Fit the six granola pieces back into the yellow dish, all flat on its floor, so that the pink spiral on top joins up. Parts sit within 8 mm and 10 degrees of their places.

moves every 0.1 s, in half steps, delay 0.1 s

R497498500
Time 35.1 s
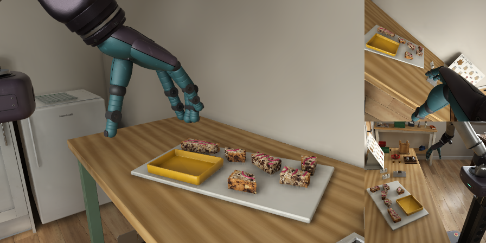C516 R486533356500600500584500555096t515488623i521606624m504606625r487607622l472604602e455429408

hold
Ri501500500r500489501l500498501
Ri502500500m501500500r500458494l502476507
Rm502500500r502436467l506446496
R498500501m502500500r503447447l507438468
Ri501500500r502475452l504460454
hold
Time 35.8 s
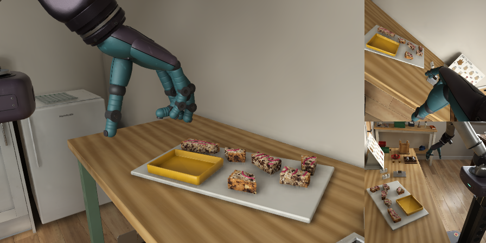C516 R486533356500600500584500555096t515488623i523606624m506606625r489544593l477552599e455429408

Rl501500485
Rt500501500i500499500m500499500r500500498l501500494
R500498503t500512501i500485501m500488500l501500496
R503498508
R517502527500496500500t500514501i500487500m500488500
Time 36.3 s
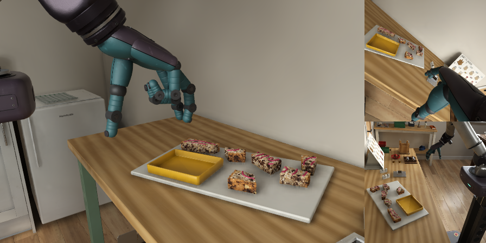C516 R486533356500600500584500555096t515491624i524601625m506604625r490540567l479539561e455429408

R533506555500492500500t500511500i500496500m500488500
R556518588500488500500t500506500i500495500m500495500
R573534615500484500500t500505500m500495500
R585556633499482498500t500504500i500498500m500499500r500500499
R592580643499482498500t500512500i500495500m500494499r500500498l500500498
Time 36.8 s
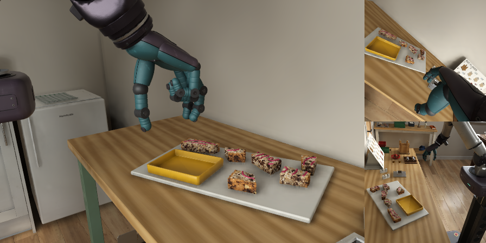C516 R495535368499600500580500559066t515506624i523587625m506588625r490540567l479539560e455430415

R595602646500482497500t500504500i500497500m500498500r500500499l500500499
R595620646502480499500t500498500i500499500l500500501
R595632646502480499500i500502500r500500501l500500501e557598560
R593636645500480500500
R588628641500482497500
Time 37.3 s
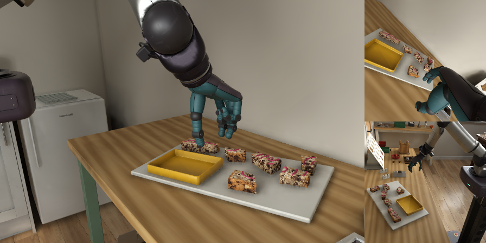C516 R514556397499600500572501570060t515510624i524584625m506585625r490540566l478539560e463442427

R580614629500484497500
R565592604500488497500
R546570573500490497500
R529546541
R513526518
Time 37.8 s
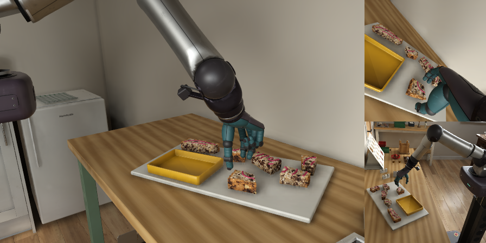C516 R530578422499600500564501577062t515509624i524585625m506585625r490540566l478539560e470461436

R503512505
R500504500
hold
hold
hold
